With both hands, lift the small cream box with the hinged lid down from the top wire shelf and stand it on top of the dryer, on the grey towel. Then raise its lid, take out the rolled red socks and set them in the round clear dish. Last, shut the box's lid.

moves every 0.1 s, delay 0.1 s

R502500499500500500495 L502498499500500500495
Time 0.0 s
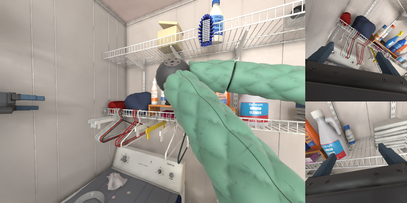C502 R647508346531507595595505469110e519482342 L364509391559507581575459448110e325606273 E483501

R498497499 L507494502503500501500
R491492500500500500493 L515489506507499502488
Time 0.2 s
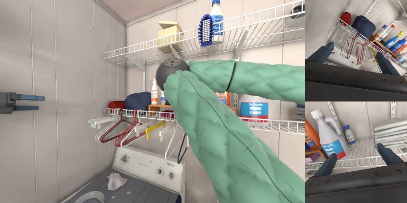C502 R646507346531507595595505469105e518482341 L365508392559506581576460448109e325606274 E483501

R483487501 L523484510511498503500
R477483502500499500489 L530479514514498504490
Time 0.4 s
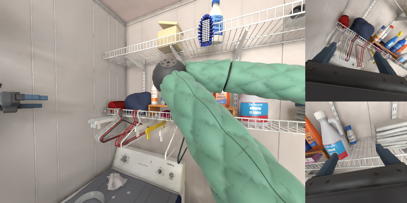C502 R644506346531507595595505469098e516483341 L368506393558503581577464447098e326606275 E483501

R472479503e455513487 L537474517515498504500
R468476504501499500490e449515483 L542470519516497504489
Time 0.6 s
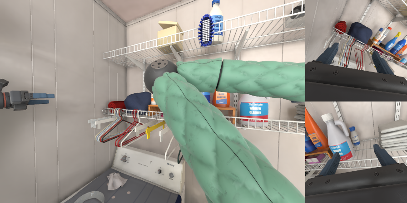C502 R638502347530507595595505470087e510484339 L374502396557495582578472444088e329607279 E483501

R466474504501499499500e452530496 L545468520515497504500
R464474504501499499489e460551516 L547466520513497503489
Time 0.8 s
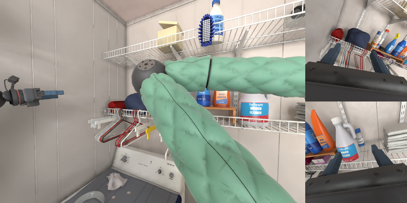C502 R630496348530506595595505470077e500485335 L383495401555487582580481443077e333606286 E483501

R466475506500499500500e471562529 L546467520511496503500
R465474508500498500489e478565532 L546467521509496502489
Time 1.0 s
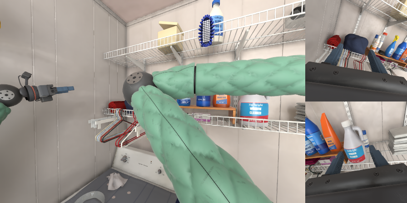C502 R620490350529506596596504471067e491500341 L396487407553480582582490444066e341602298 E483501

R465473508e479557523 L545466519506497501500
R464472507501498499489e482555520 L545465517504497501489
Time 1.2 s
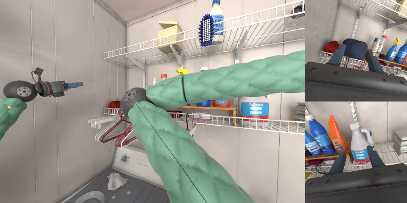C502 R612484351528507596596504472056e488510345 L405480411552477582584493446055e346597305 E483501

R464471506e485550516 L544465515503497501500
R464472507501498499488e488548515 L544466516502498501488
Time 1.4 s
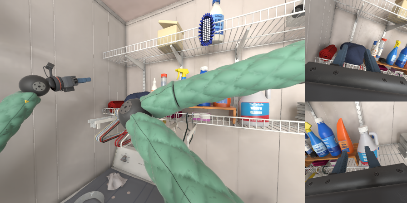C502 R604478353527506596596503473045e486519349 L414473414550475583585495447044e352592311 E483501

R463470510e492547515 L545465517500498500500
R464471513501498500488e492541511 L545466518498498500488
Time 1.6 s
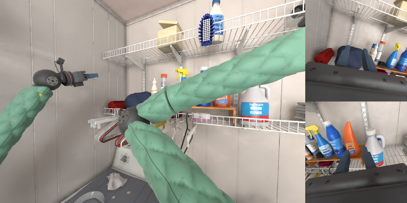C502 R597474355526505596596503473033e485523350 L421467417549475583585495448032e355588315 E483501

R465471515e494536509 L545467518497499500500
R464469515501498499488e493532507 L545466517496500499489
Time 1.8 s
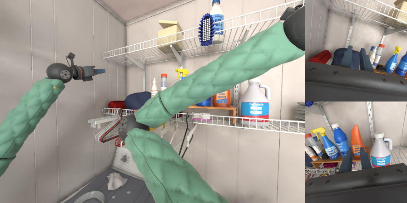C502 R589468358526505597597503474021e485529353 L430460421548476584586494449020e362581321 E483501

R463468517e498532509 L545466516495502499500
R463467518501498499493e498527507 L544466515495503500492
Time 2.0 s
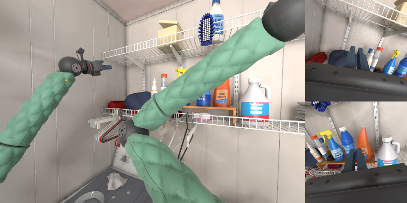C502 R581461362525505597597502475007e484534354 L439454425549479585585492449008e369573326 E483501

R463467521502498499500e497523504 L544467514495504501500
R463466524502498499500e502522507 L544466514495505501500
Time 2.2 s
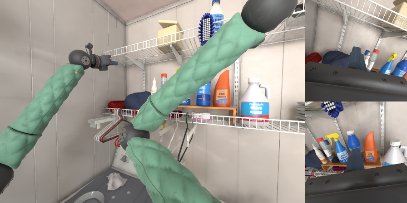C502 R570452368523504597597502476000e484539355 L451445429552483584584490446000e379559331 E483501

R465467526501498499500e501517505 L541469513496507501500
R466466529e495510499 L540470512497509502500
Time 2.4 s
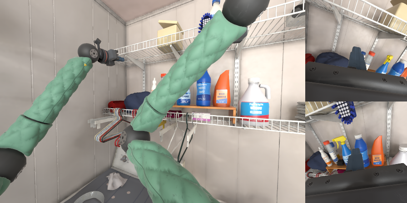C502 R562445374522503597597501477000e485541357 L460438433556487581581489442000e387550334 E483501

R467466530501498500500e504509505 L537473510498511504500
R468467531501498499500e512511511 L534474508500512505500
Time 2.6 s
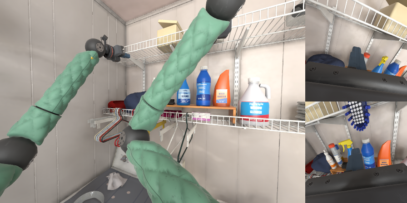C502 R555438381521503598598501479000e486540357 L468432435563490577576490436000e395542335 E483501

R474470532e507508507 L531478508501513505500
R476473532501498499500e500503501 L528482506503513505500
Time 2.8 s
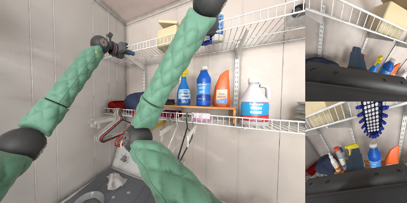C502 R550433387521503598598500479000e487540358 L473429437569491572572492431000e398538336 E483501

R481477525 L520485503503512504500
R485481519 L514489501503510504500
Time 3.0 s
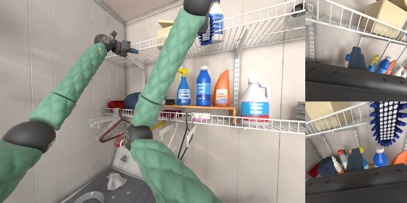C502 R545429394520503598598500480000e487539357 L479426438576493565565496424000e405533336 E483501

R491487510 L508493499503506502500
R496494503
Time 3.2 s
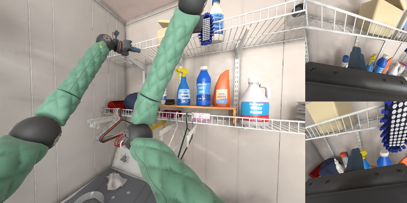C502 R542425398519503598598500481000e487537357 L482424439581493559559500419000e411528336 E483501

hold
L499498497500500500500
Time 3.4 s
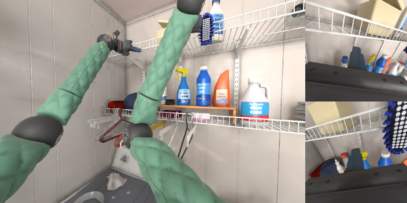C502 R542425398519502598598500481000e487537357 L482424439581493559559500419000e412528336 E483501

hold
L500499498
L500499498
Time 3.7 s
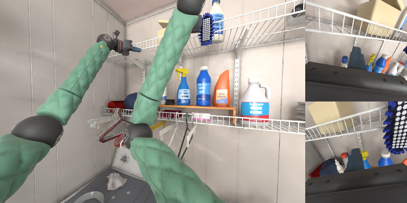C502 R542425398519502598598500481000e487537357 L482424439581493558559500419000e412528336 E483501

R501497496 L500498496
hold
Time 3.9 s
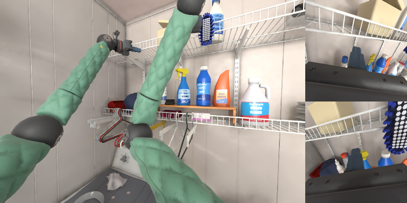C502 R542425398519502598598500481000e487537357 L482423439581493558559500419000e412528336 E483501

hold
hold
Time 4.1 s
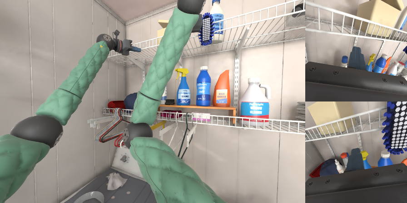C502 R542424398519502598598500481000e487537357 L482423438581493558559500419000e411528336 E483501

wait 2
R500496498 L500496498
R500491497e501502503 L500491497e507493501
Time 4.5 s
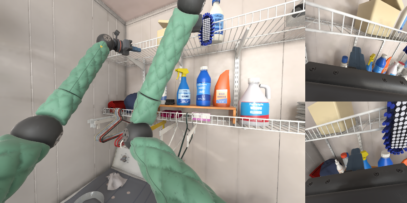C502 R542424398519502598598500481000e487537357 L482423438581493558559500419000e412528336 E483501

R500485497e500496503 L500485497e506487502
R501480497e499490503 L501480497e505482502
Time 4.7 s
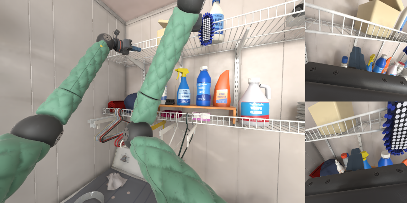C502 R542424398519502598598500481000e488536357 L482423438581493558559500419000e412528336 E483501

R501475497e500486502 L500475497e506477501
R500472498e501483502 L500472497e508472499
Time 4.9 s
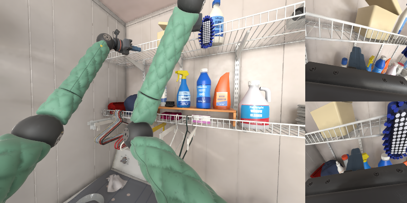C502 R542424397519502598598500481000e488535357 L482423438581493558559500419000e412527336 E483501

R500475498e500486502 L500475498e507475500
R500477498e499488502 L500477498e505478501
